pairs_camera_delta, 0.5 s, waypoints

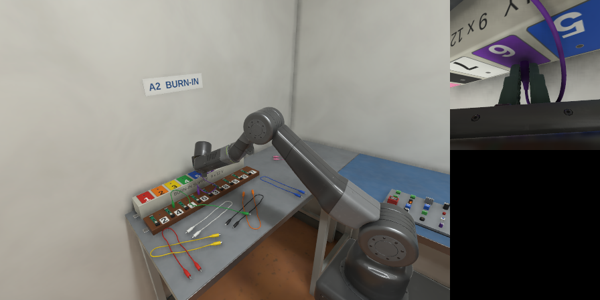R -117 90 1117, -8 39 92, -98 14 -15, 10. Base. Camera 1406, -7 -92 -39

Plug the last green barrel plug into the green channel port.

position x=+0 y=+0 z=+0 rotation rx=-0.1 ry=+0.0 rz=+0.0 grip=+18
